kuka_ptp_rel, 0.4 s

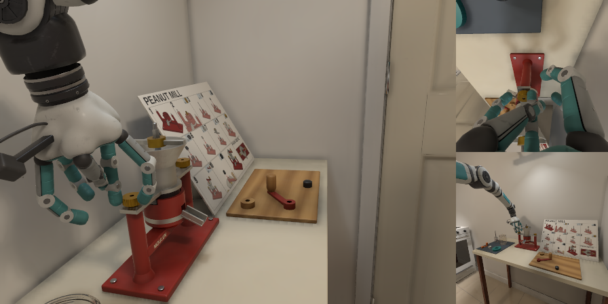R joints 7 71 44 -16 70 75, 759 -144 152, -11 -24 -96, 26 -94 21, 41, tips 0 26 130, 35 -11 147, 27 38 147, -8 10 153, -45 -14 147. Torso joints 791. Base. Camera 624 274 320, -7 -96 -27, -99 9 -6

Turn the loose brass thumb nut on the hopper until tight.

PTP_REL {A1 0.33, A2 -6.63, A3 12.64, A4 -0.80, A5 -5.91, A6 1.55}
GRIP(45.5)
SET_base({forward 0.5, left -0.3, turn_left -0.08})
